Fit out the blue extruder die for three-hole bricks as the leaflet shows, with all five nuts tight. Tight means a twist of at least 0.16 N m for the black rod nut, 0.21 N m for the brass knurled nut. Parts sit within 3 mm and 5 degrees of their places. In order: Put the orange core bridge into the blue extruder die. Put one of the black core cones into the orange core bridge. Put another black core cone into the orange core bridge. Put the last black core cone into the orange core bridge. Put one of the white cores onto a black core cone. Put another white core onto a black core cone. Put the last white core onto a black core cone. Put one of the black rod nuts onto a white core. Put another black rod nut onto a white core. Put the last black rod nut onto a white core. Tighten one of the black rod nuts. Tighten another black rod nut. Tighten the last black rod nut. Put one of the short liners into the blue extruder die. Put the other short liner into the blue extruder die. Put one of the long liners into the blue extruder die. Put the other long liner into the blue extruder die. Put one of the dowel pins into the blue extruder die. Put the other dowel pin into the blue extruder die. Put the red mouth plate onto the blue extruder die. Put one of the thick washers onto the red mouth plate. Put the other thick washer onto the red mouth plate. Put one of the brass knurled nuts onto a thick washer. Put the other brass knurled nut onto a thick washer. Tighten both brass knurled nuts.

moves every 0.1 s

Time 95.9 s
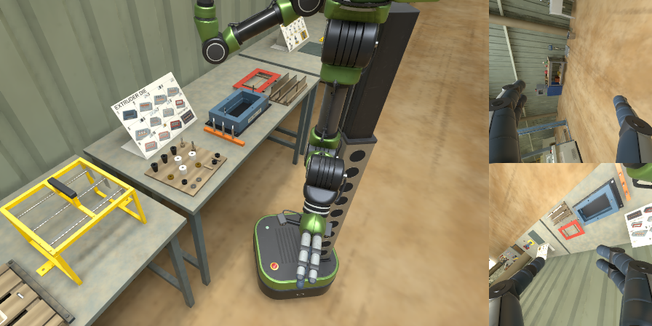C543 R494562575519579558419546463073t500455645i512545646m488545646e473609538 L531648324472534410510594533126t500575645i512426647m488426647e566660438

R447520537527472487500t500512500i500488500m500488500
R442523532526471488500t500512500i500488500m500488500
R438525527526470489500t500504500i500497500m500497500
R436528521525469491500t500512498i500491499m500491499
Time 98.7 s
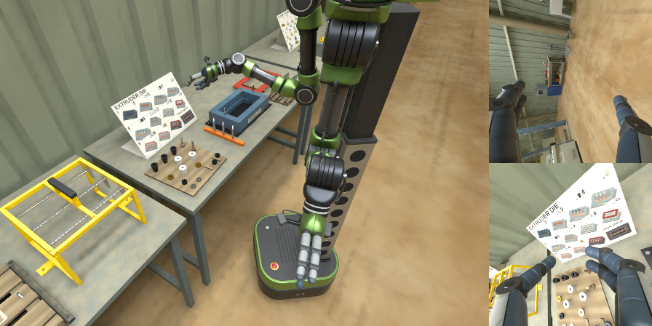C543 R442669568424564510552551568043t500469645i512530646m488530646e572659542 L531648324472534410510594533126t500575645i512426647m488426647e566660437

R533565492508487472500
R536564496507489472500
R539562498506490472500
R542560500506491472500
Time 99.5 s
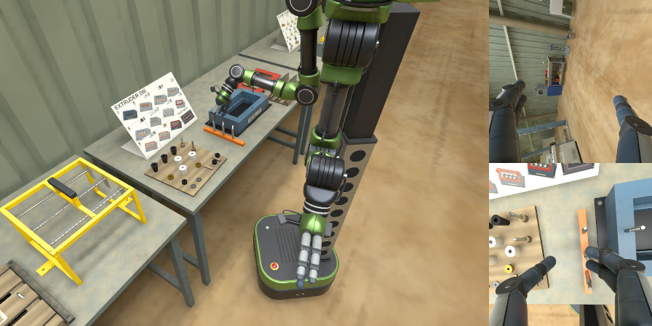C543 R470709567473596509554507584043t500469645i512530646m488530646e572658541 L531648324472534410510594533126t500575645i512426647m488426647e566660437

R527524503503497485500
R517514502502498490500
hold
hold
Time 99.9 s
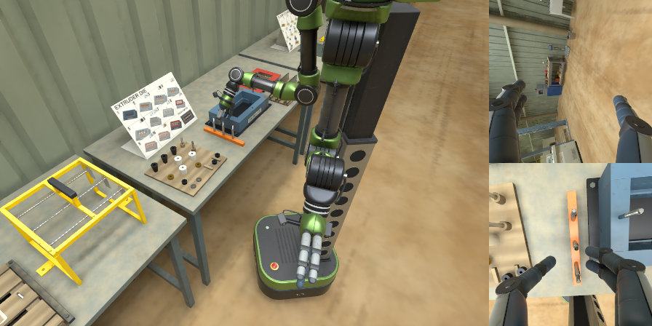C543 R475714567484598510553500585043t500469645i512530646m488530646e572659541 L531648324472534410510594533126t500575645i512426647m488426647e566660437

hold
hold
R504511503499501500500
R506524506
R507537507
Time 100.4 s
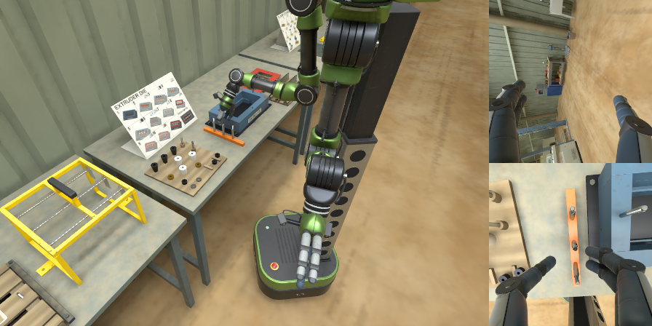C543 R476717568484598510553500585043t500469645i512530646m488530646e572659541 L531648324472534410510594533126t500575645i512426647m488426647e566660437

R506544506500501500500
R504547503
R502546502
R501539501
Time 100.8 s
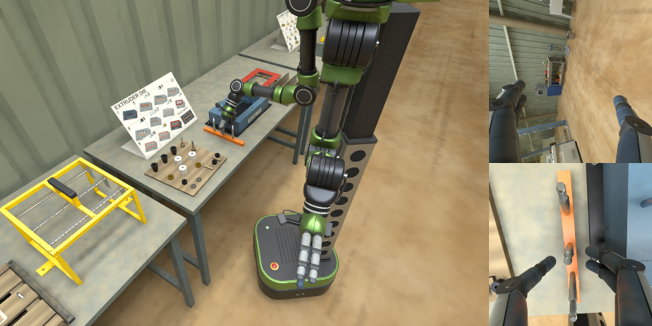C543 R477730569484598510554500584043t500469645i512530646m488530646e571659541 L531648324472534410510594533126t500575645i512426647m488426647e566660437

R501531501
R501523500
R501517500
R501510500
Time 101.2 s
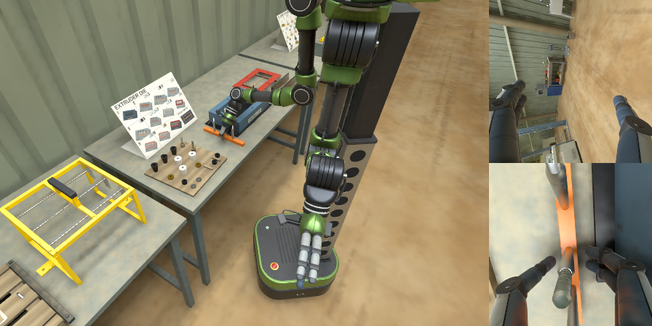C543 R477741569484598510554500584043t500469645i512530646m488530646e569659542 L531648324472534410510594533126t500575645i512426647m488426647e566660437

hold
hold
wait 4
R502500501
hold
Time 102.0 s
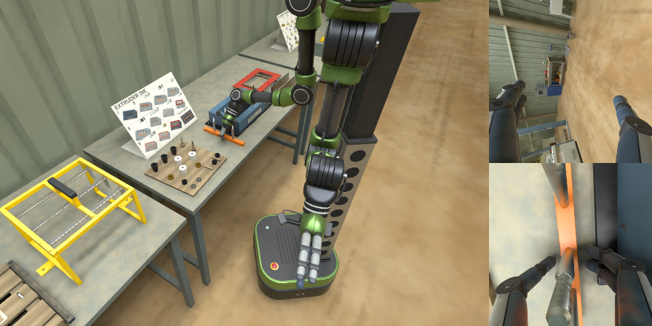C543 R477743569484598510554500584043t500469645i512530646m488530646e568659542 L531648324472534410510594533126t500575645i512426647m488426647e566660437

hold
hold
Rt500504500i500497500m500497500
Rt500505500i500496500m500496500
hold
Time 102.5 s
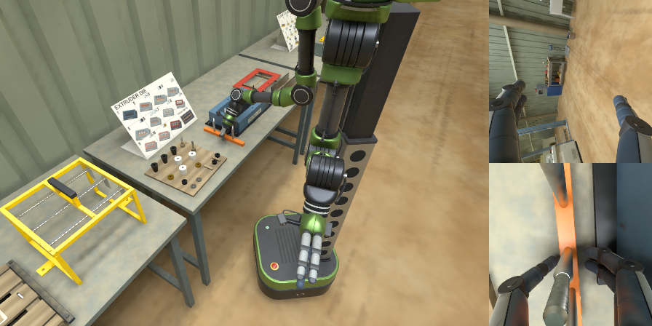C543 R478743569484598510554500584037t500473645i512527646m488528646e568659542 L531648324472534410510594533126t500575645i512426647m488426647e566660437

Rt500505500i500496500m500496500
Rt500505500i500496500m500496500
Rt500505500
Rt500505500i500496500m500496500
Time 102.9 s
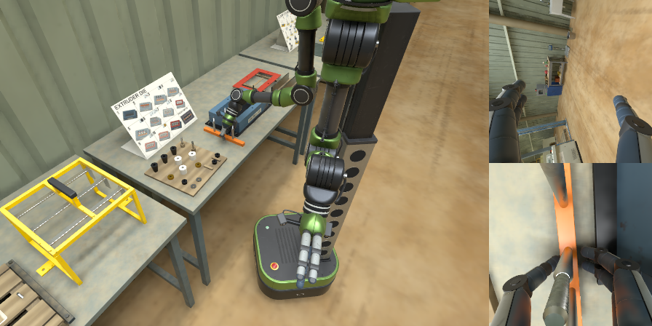C543 R478743569484598510554500584028t500478645i512523646m488524646e568659542 L531648324472534410510594533126t500575645i512426647m488426647e566660437

Rt500500501i500496500m500496500
Rt500499500i500496501m500496501
Ri500496501m500496501
Ri500496500m500496500
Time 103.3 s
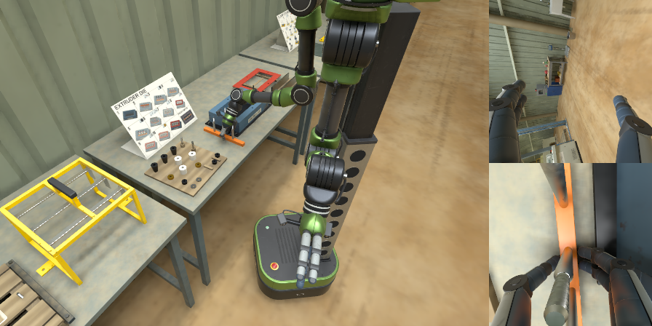C543 R478743570484598510554500584025t500477646i512519647m488520647e568659542 L531648324472534410510594533126t500575645i512426647m488426647e566660437

Ri500494500m500495500
Ri500494500m500495500
Ri500499500m500495500
Rt500505498i500496498m500497499
Rt500515494i500488495m500490496
Rt500524490i500481492m500483493
Rt500526489i500479491m500481492
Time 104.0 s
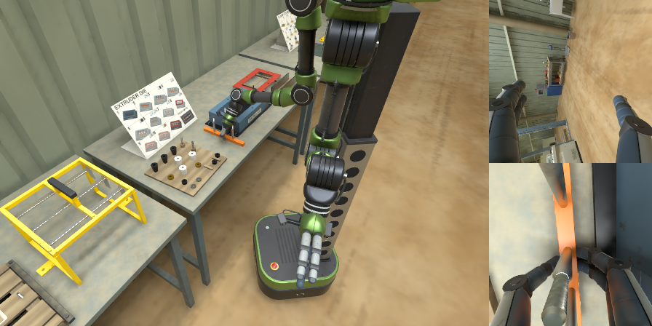C543 R478743570484598510554500584018t500480644i512515646m488515646e568659542 L531648324472534410510594533126t500575645i512426647m488426647e566660438

Rt500524489m500481492
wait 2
R501488500
R501475500500501500500
R500458501500506500500
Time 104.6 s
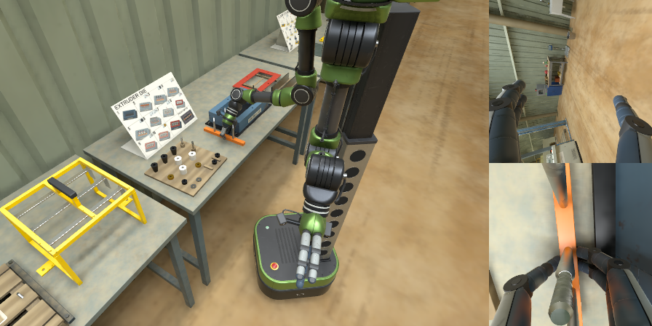C543 R478741569485598510554500584018t500480644i512515647m488515646e569659542 L531648324472534410510594533126t500575645i512426647m488426647e566660437

R499447501500511500500
R501440502500517500500
R502441504500522500500
R503443508500525500500
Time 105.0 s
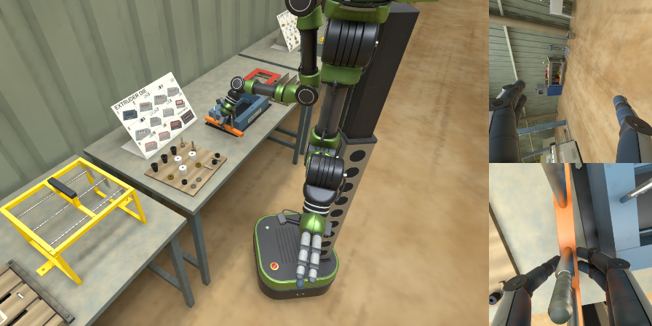C543 R478723570488599512567499574018t500480644i512515647m488515646e574658540 L531648324472534410510594533126t500575645i512426647m488426647e566660437

R504448513500526501500 L501500500
R506453521500526500500
R508459528501526500500
R510467536501526500500
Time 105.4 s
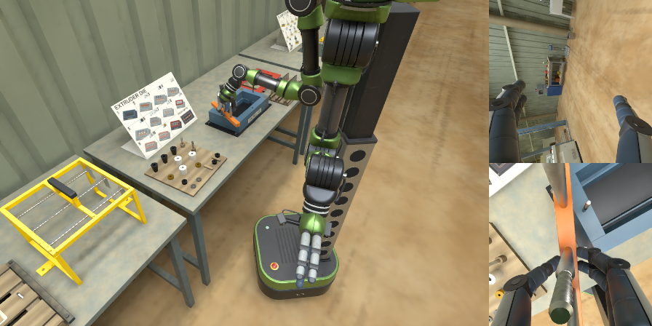C543 R479708576493599514586499550018t500480644i512515647m488515646e576658539 L531648324472534410510594533126t500575645i512426647m488426647e566660437

R512474541501526500500
R513480544501526500500
R514483546501526499500
R514487547501526499500
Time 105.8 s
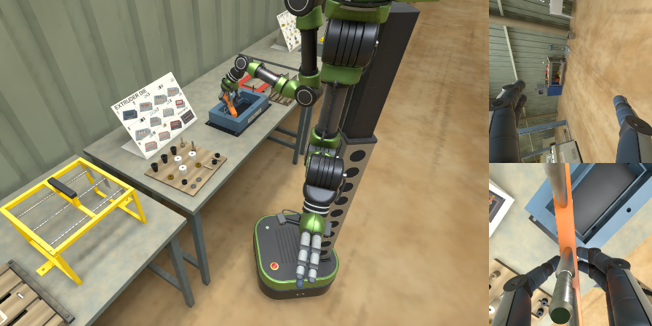C543 R483702591498599515598499522018t500480644i512515647m488515646e572658537 L531648324472534410510594533126t500575645i512426647m488426647e566660437

R514490548501526499500
R514493548501526499500
R514496547501526499500
R514499547501525499500
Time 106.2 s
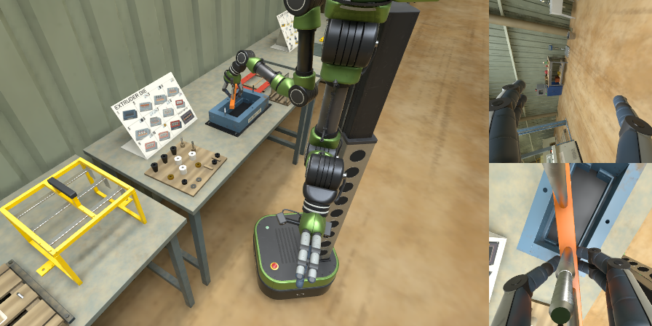C543 R488700607504599514600497492018t500480644i512515647m488515646e566659539 L531648324472534410510594533126t500575645i512426647m488426647e566660437

R514503547501525499500
R513509545502525499500
R512515541502526499500
R509523528501524499500
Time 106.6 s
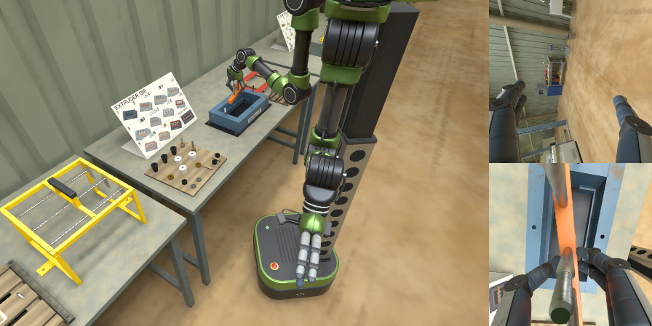C543 R492703620509599513594496466018t500480644i512515647m488515646e560660544 L531648325472534410510594532126t500575645i512426647m488426647e566660437

R505528516501521499500t500523490i500479490m500480491
R503530505501514499500
R501526500
R501516498502502500500
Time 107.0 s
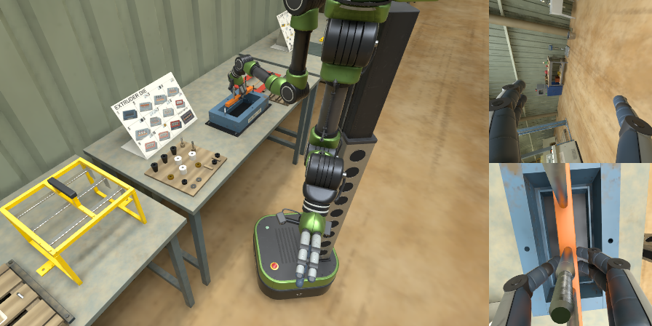C543 R494715626513599510584495446018t500480644i512515647m488515646e558660546 L531648325472534410510594532126t500575645i512426647m488426647e566660437

hold
hold
hold
hold
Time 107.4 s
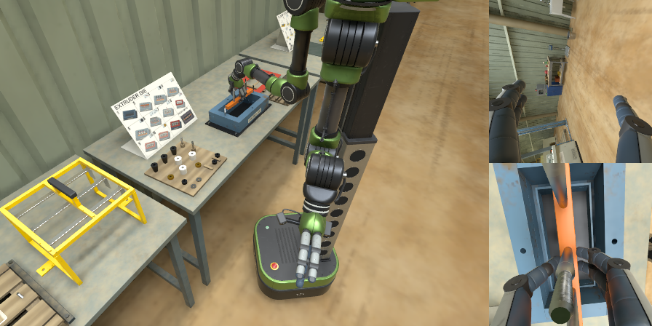C543 R494718626512599511584495445018t500480644i512515647m488515646e559660545 L531648325472534410510594532126t500575645i512426647m488426647e566660437

hold
hold
R501495499
hold
hold
R501495499
hold
R501495499
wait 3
R502498498500500501500
R502500498500500502500
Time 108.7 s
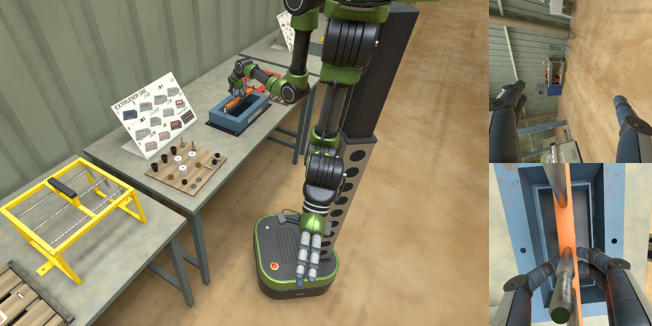C543 R494717626512599511584496445018t500480644i512515647m488515646e559660545 L531648325472534410510594532126t500575645i512426647m488426647e566660437

R502502497500500502500
R502502497500500502500
R501502498
R501502498
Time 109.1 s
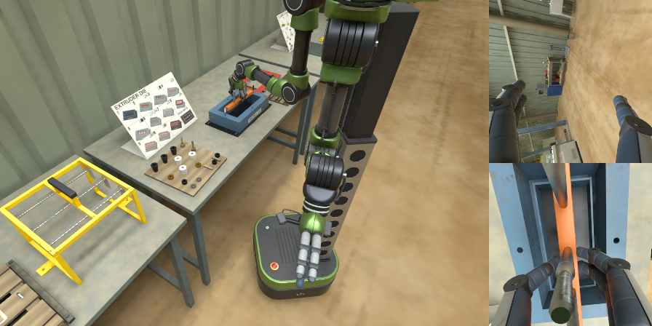C543 R494720625510599510584497445018t500480644i512515647m488515646e559660544 L531648325472534410510594532126t500575645i512426647m488426647e566660437

R501502499
R502502499
R502503500
R502503500502500500500
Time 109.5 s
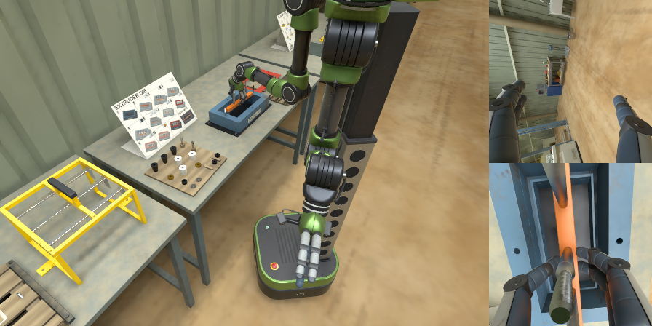C543 R494722625509599510584497445018t500480644i512515647m488515646e559660544 L531648325472534410510594532126t500575645i512426647m488426647e566660437

R502502500
R502502500
R501502500502500499500
R501503500503500499500
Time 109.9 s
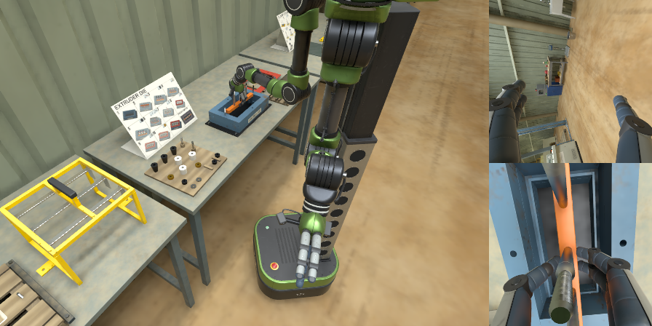C543 R494724625510599511584498445018t500480644i512515647m488515646e560660544 L531648325472534410510594532126t500575645i512426647m488426647e566660437

R501503499
R501502499503499499500
R501502498
R501502498502500499500
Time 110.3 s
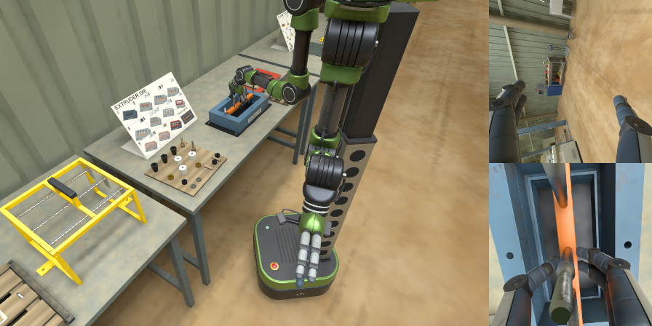C543 R494726625511599513584498446018t500480644i512515647m488515646e560660544 L531648325472534410510594532126t500575645i512426647m488426647e566660437

R501503499502500499500
R501503499502500499500
R501503499502500499500t500522491m500479490
R501503499502500499500
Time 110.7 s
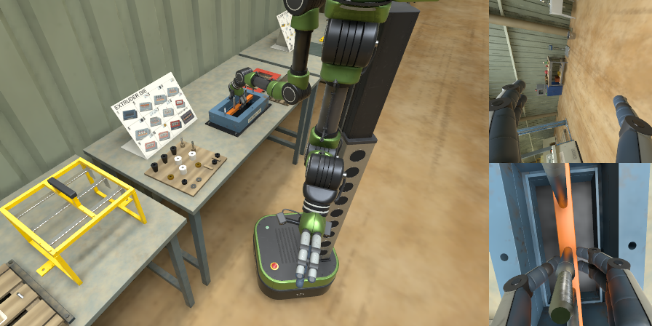C543 R494729625512598515584498446018t500480644i512515647m488515646e560660544 L531648325472534410510594532126t500575645i512426647m488426647e566660437

R501503499
R500502499502500499500
R501502499
R501502499
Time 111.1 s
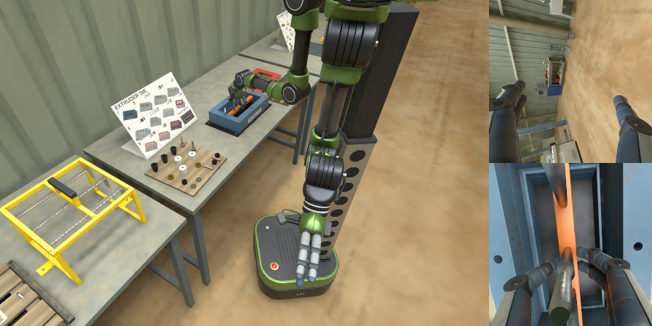C543 R494731625513598516584498446018t500480645i512515647m488515646e560660545 L531648325472534410510594532126t500575645i512426647m488426647e566660437

R501503499
R501502499
R501500499
hold
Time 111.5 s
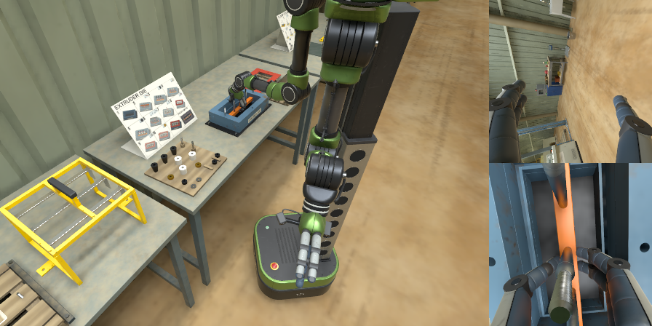C543 R494734625513598516584498446018t500480645i512515647m488515646e559660545 L531648325472534410510594532126t500575645i512426647m488426647e566660437

hold
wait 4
R501497500
R501499500500500500500
R501500500
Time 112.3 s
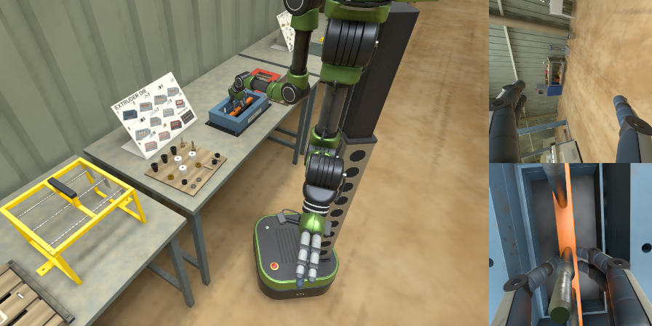C543 R494734625513598516584498446018t500480645i512515647m488515646e559660545 L531648325472534410510594532126t500575645i512426647m488426647e566660437

R501501500
R501501500
R501502499
R501502499
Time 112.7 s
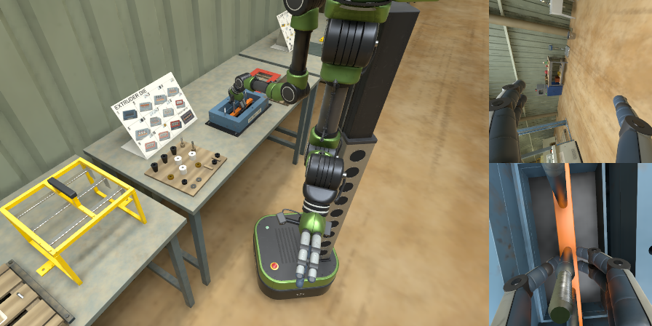C543 R494736625513598515584497446018t500480645i512515647m488515646e559660546 L531648325472534410510594532126t500575645i512426647m488426647e566660437

R501502499
R501501500
R501502499
R501502499
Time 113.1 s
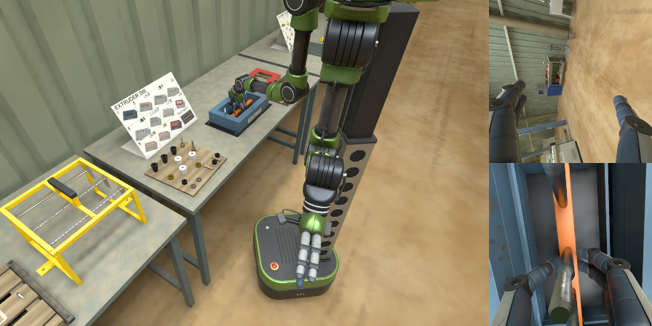C543 R494738625513598515584497446018t500480645i512515647m488515646e558660546 L531648325472534410510594532126t500575645i512426647m488426647e566660437

R501502499
R501501500
R501502500
R501501499
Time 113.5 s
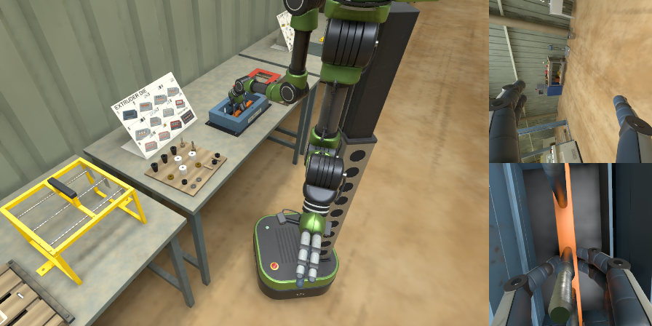C543 R494740625513598515584497446018t500480645i512515647m488515646e558660547 L531648325472534410510594532126t500575645i512426647m488426647e566660437

hold
R501496499
hold
hold
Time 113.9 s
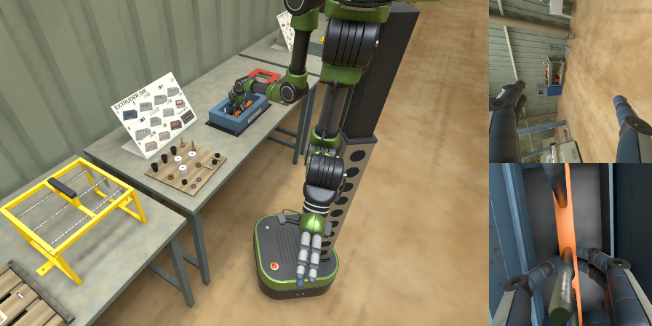C543 R494741625513598515584497446018t500480645i512515647m488515646e558660547 L531648325472534410510594532126t500575645i512426647m488426647e566660437

hold
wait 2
R501499499500500500500t500514495i500487494m500487494
Rt500502499i500498499m500498499
Rt500499500i500501500m500501500
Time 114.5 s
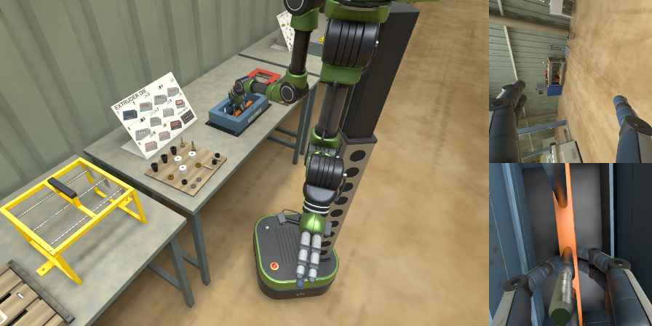C543 R494741625513598515584498446019t500479645i512516647m488516646e558660547 L531648324472534410510594532126t500575645i512426647m488426647e566660437

Rt500498500i500502500m500502500
Rt500497500i500503500m500503500
Rt500494500i500508500m500509500
Rt500491500i500510500m500510500
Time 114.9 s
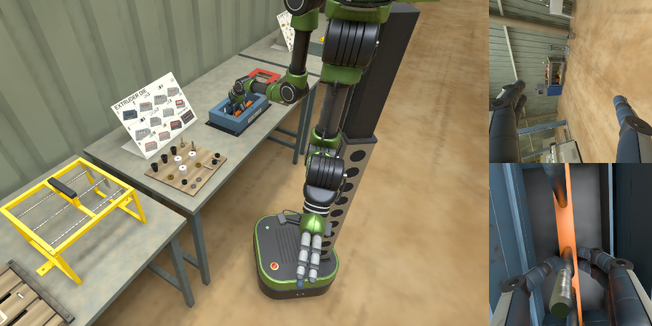C543 R494740625513598515584498446027t500475645i512520647m488520647e558660547 L531648324472534410510594533126t500575645i512426647m488426647e566660438

R502500500t500495501
Rt500499501
hold
R501496500t500501500
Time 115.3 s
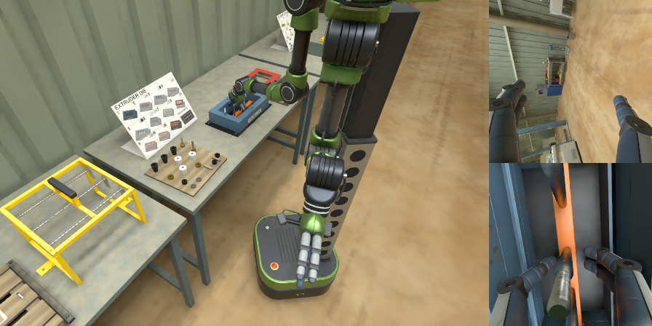C543 R494740625513598515584497446039t500471646i512527647m488527647e558660547 L531648324472534410510594533126t500575645i512426647m488426647e566660438

R501485500
R501471500
R501454500
R500443499
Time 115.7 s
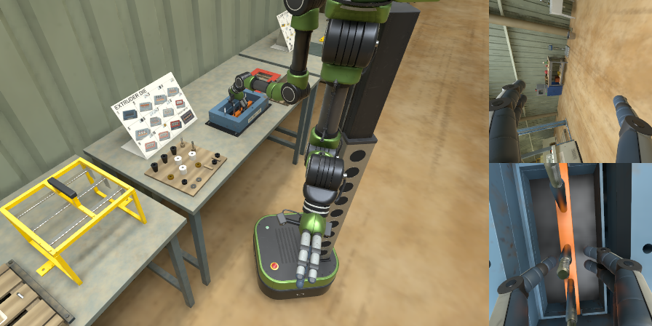C543 R494735625513598515584498446039t500471646i512528647m488528647e559660545 L531648324472534410510594533126t500575645i512426647m488426647e566660437

R498438497500499500500
R492443489499496500500
R479458475498491500500
R467473461497487500500
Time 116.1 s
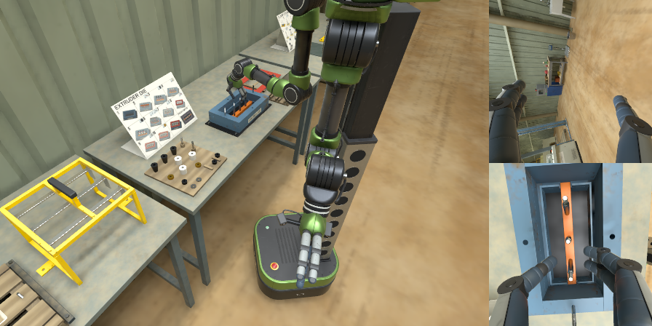C543 R492715623512598516585498448039t500471646i512528647m488528647e561660544 L531648324472534410510594533126t500575645i512426647m488426647e566660437

R460485453496484500500
R457490450496484501500
R457493449496483501500
R456495448496483501500
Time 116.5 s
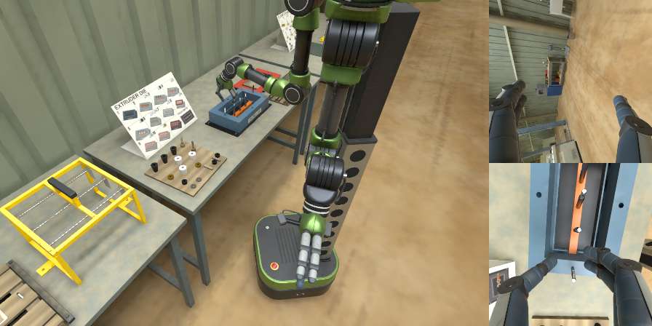C543 R477709606509599514594496466039t500471646i512528647m488528647e561660545 L531648324472534410510594533126t500575645i512426647m488426647e566660437

R457496448496483501500
R456498448496483501500
R456499448496483501500
R456501448496483501500
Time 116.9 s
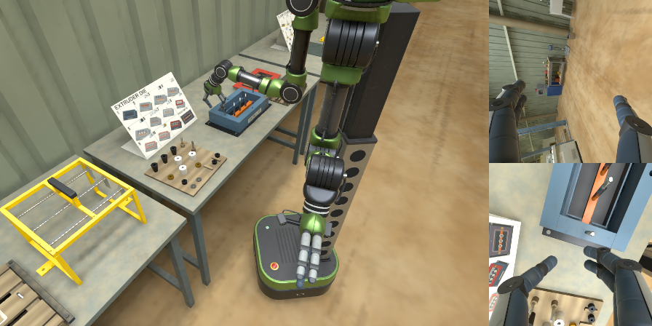C543 R462708588506599512599496486039t500471646i512528647m488528647e556660549 L531648324472534410510594533126t500575645i512426647m488426647e566660437

R456503448496483501500
R456504448496483501500
R457506448496483501500
R457507449496483501500
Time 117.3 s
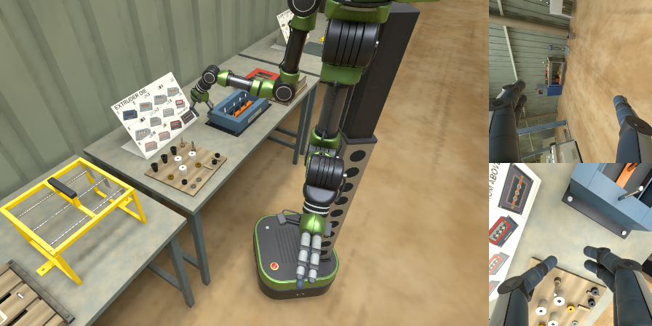C543 R446710571504599509600496506039t500471646i512528647m488528647e546660550 L531648324472534410510594533126t500575645i512426647m488426647e566660437

R457508449496483501500
R457509449496483501500
R457511449496483501500
R458512449496483501500
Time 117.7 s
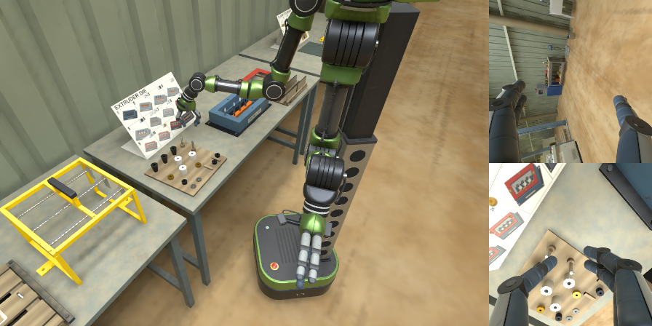C543 R431713554502600506597497525039t500471646i512528647m488528647e533657550 L531648324472534410510594533126t500575645i512426647m488426647e566660437

R458514450496483501500
R460516452496484501500
R464520458496485501500
R472523468497487501500
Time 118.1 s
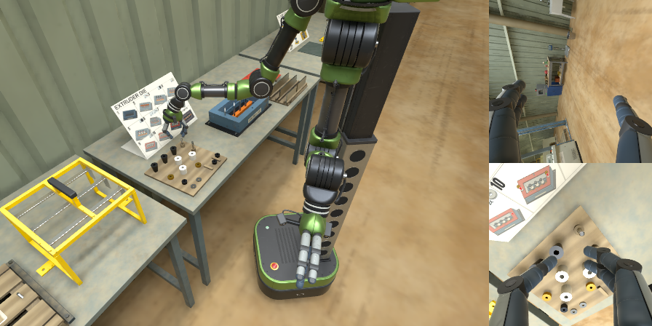C543 R417719538501600502590498543039t500471646i512528647m488528647e518652547 L531648324472534410510594533126t500575645i512426647m488426647e566660438

R484525481497490501500
R494522493498493501500
R499514499
R501506501
